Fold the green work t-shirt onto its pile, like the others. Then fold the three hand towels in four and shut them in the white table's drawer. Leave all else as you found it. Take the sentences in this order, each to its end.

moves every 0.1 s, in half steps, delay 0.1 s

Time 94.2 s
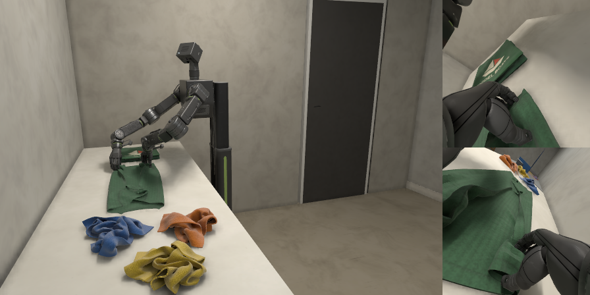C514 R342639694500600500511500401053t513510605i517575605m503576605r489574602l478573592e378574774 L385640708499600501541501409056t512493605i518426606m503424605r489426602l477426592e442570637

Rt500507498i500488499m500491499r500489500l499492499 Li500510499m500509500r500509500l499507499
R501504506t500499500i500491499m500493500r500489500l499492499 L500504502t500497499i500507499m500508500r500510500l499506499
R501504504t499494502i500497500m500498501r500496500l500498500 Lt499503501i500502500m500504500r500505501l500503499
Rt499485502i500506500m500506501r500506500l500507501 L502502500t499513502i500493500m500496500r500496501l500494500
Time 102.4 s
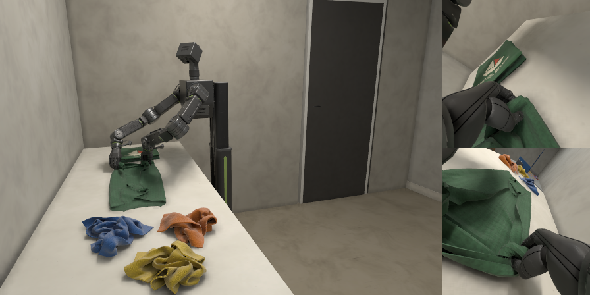C514 R342639692500600500512500401001t512539601i513553605m503552605r489548602l477550592e378573773 L386639706500600501541501409003t514462602i519447605m503447605r489451603l477451592e443569636

R499426527m501489496 L500424522
R498420533 L497418529
R495418540r500499500 L497416535
R495418546t506529480m501489495 L494416544500500498500
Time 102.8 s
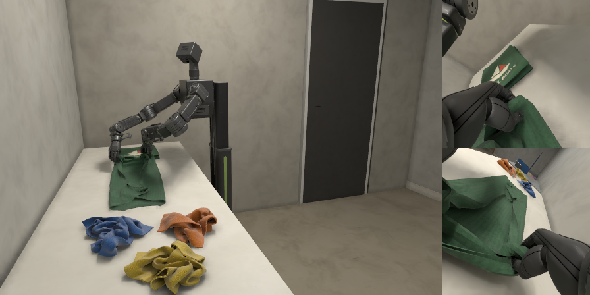C514 R342629695499600500511500401001t512539601i513553605m503552605r489548602l477549592e373569782 L386629709500600500541500409003t514462602i519447605m503447605r489451602l477451592e442565634

R491418551 L493418550
R491420557 L492422554
R489424559e479464559 L493426558
R490430563 L491430561
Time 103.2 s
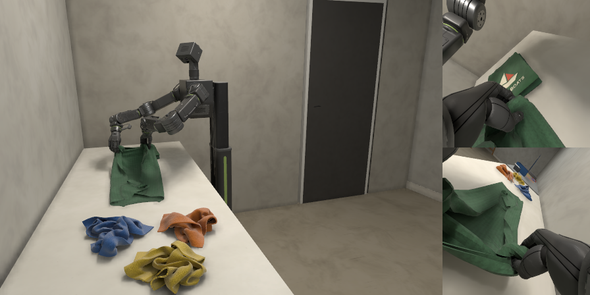C514 R340614703499600500511500401001t512539601i513553605m504552605r489547602l477549592e368564792 L385613717501600499541499409003t514462602i519447605m503447605r489451602l477451592e436563636

R490434565 L492436565
R489440567 L491440567
R489444569 L489446569
R489452567 L490454565
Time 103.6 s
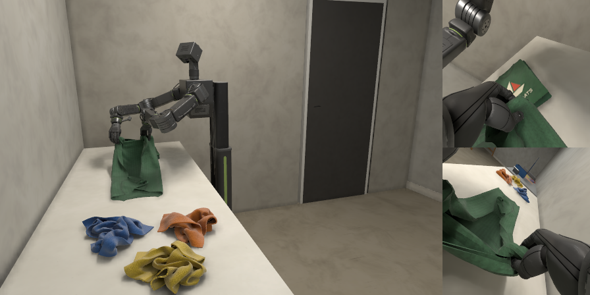C514 R339603713500600500511500401001t512539601i513553605m504552605r489547602l477549592e366559803 L383602727501600499541499409003t514462602i519447605m503447605r489451602l477451592e427562641

R489460561 L491460561
R491470549 L493470550
R495480536 L497478537
R498488523 L498488521
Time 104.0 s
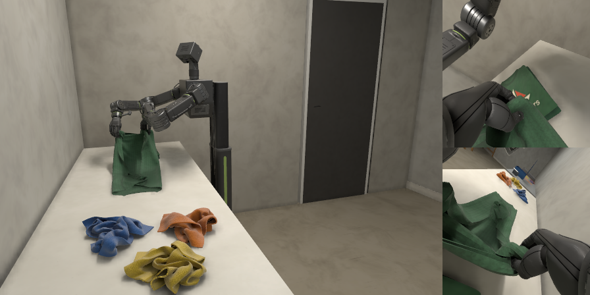C514 R336595724500600500511500401001t512539601i513553605m504552605r489547602l477549592e366556812 L381596737501600499541499409003t514462602i519447605m503447605r489451602l477451592e418561648

L502494510
hold
hold
hold
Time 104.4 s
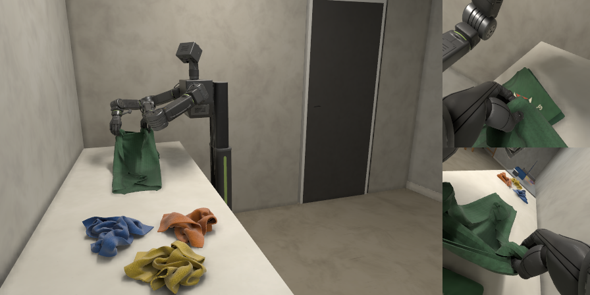C514 R336594726500600500511500401001t512539601i513553605m504552605r489547602l477549592e366556814 L381594740501600499541499409003t514462602i519447605m503447605r489451602l477451592e416561650

hold
hold
L502500500
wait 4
B500496500
B500486500
B500473500
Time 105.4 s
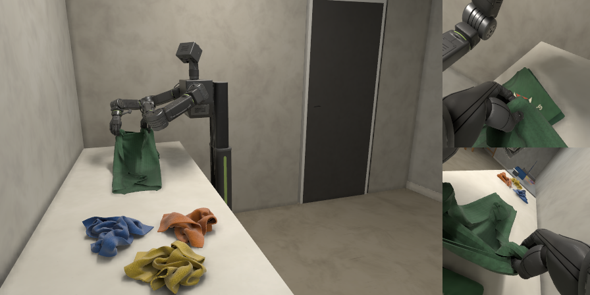C514 R336594727500600500511500401001t512539601i513553605m504552605r489547602l477549592e366556815 L381594740501600500541499409003t514462602i519447605m503447605r489451602l477451592e416561650

B499460501
Li498522490 B499449501
B499443500
B499443500
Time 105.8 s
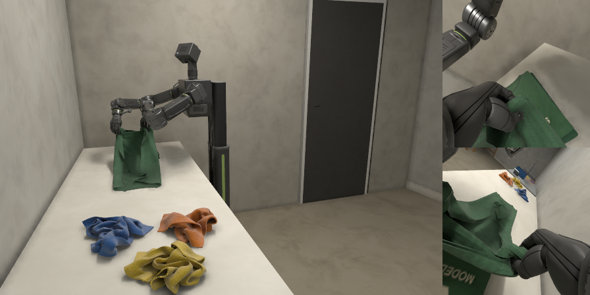C514 R332594741500600500512500401001t512539601i513553605m504552605r489547602l477549592e362556830 L377594755501600500541499409003t514462602i518447605m503447605r489451602l477451592e412561666

B499447501
B500454501
B500465500
B500478500
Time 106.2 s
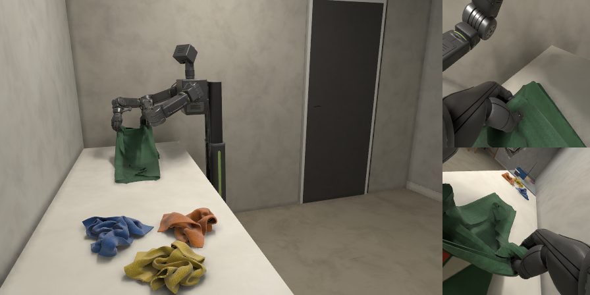C514 R325594764500600500512500401001t512539601i513553605m504552605r489547602l477549592e355556851 L370594778501600499542499409002t514462602i517447605m503447605r489451602l477451592e406561687

L505498493
hold
hold
hold
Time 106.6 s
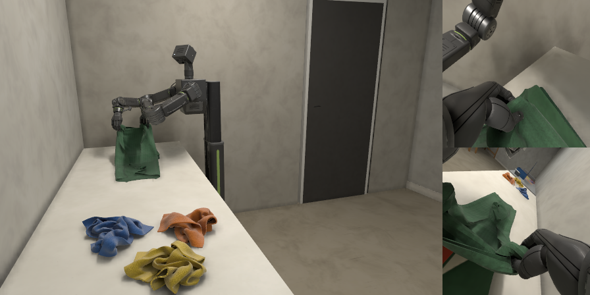C514 R324594769500600500512500401001t512539601i513553605m504552605r489547602l477549592e354556856 L369594782501600499542499409002t514462602i517447605m503447605r489451602l477451592e405561692

hold
hold
hold
hold
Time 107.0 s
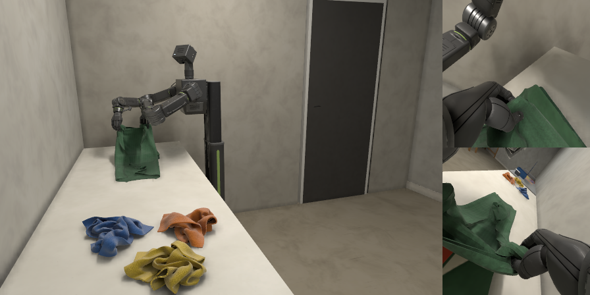C514 R324594769500600500512500401001t512539601i513553605m504552605r489547602l477549592e354556857 L369594782501600499542499409002t514462602i517447605m503447605r489451602l477451592e404561692

R504498497
hold
hold
hold
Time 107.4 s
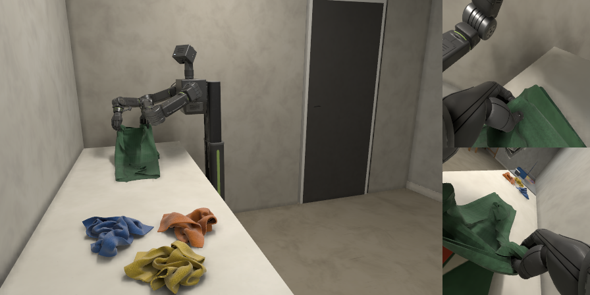C514 R324594769500600500512500401001t512539601i513553605m504552605r489547602l477549592e354556857 L369594782501600499542499409002t514462602i517447605m503447605r489451602l477451592e404561692

R500502508 L500502508
R497506515 L497506517
R493512528 L493512528
R491516536 L489516539
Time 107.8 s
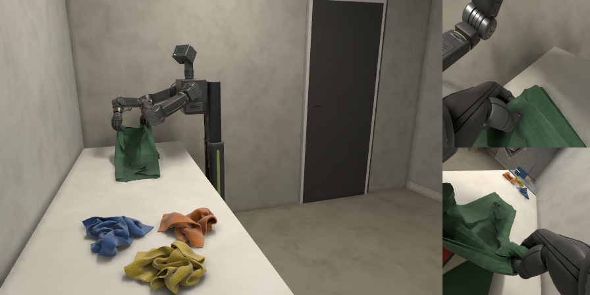C514 R324595769500600500512500401001t512539601i513553605m504552605r489547602l477549592e354556857 L369595783501600499542499409002t514462602i517447605m503447605r489451602l477451592e404561693

R486524545 L487524547500500502500
R483532550 L484530554
R482538552 L482538554
R481544550 L482542552
